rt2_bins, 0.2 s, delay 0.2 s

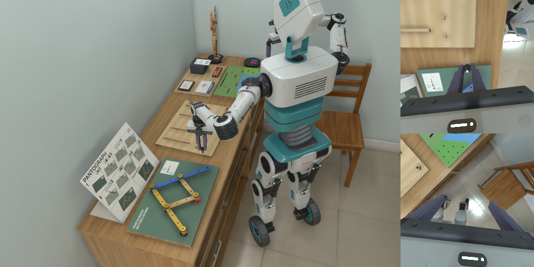R 418 -142 331, 0 0 -100, 0 -100 0, 128. L 127 485 117, 0 0 -100, -57 -82 0, 20. Base. Camera -1098 885 1344, 72 -23 -66, -37 -93 -8

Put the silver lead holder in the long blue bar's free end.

0 128 128 128 128 128 128 0 129 128 128 128 128 128 226 128 128 142
